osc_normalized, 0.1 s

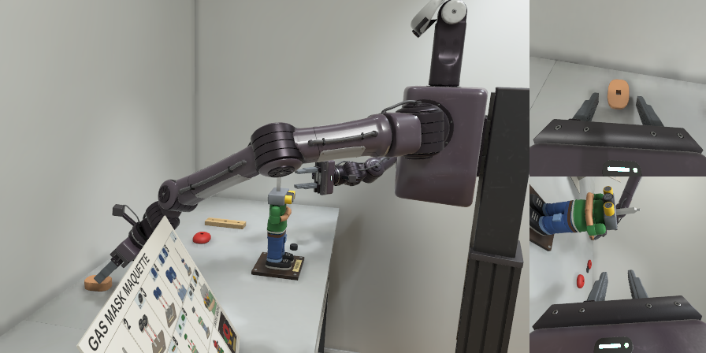R 453 -75 220, 58 81 -1, 0 0 100, 36. L 744 446 48, 65 24 -72, 34 -94 0, 68. Base. Camera -50 1183 536, 43 -87 -22, -89 -45 3

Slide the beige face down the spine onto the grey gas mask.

[0.003, -0.002, -0.002, 0.000, 0.000, 0.000, 0.34, 0.033, 0.010, -0.042, 0.000, 0.000, 0.000, -0.24, 0.000, 0.000, 0.000]
